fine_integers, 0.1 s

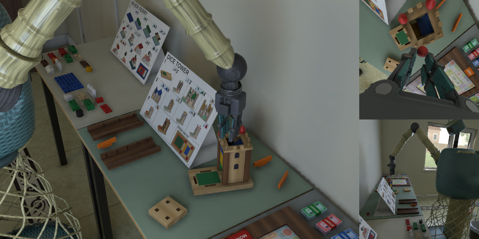R 680 -491 269, 1 0 -100, 47 -88 1, 21. Base. Camera -11 -1412 1140, 40 71 -58, 87 -50 -2
67977,-49132,26899,30398,7681,208,2091,0,0,0

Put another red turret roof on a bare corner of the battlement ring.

66695,-48004,24321,30629,6768,72,0,2,0,-1
